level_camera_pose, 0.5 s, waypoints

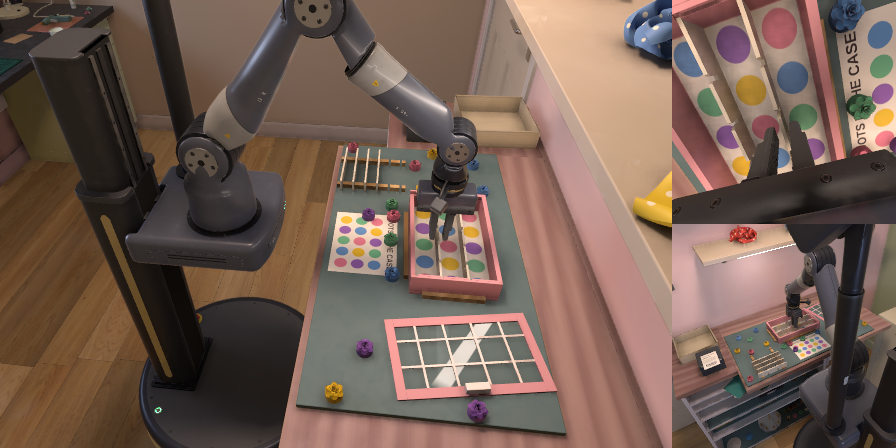R 219 681 749, 0 100 1, -99 0 11, 16. Base. Camera 734, 0 66 75, 100 0 0
R555670437500600501401500511016 B500500500

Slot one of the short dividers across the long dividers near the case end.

R548663452
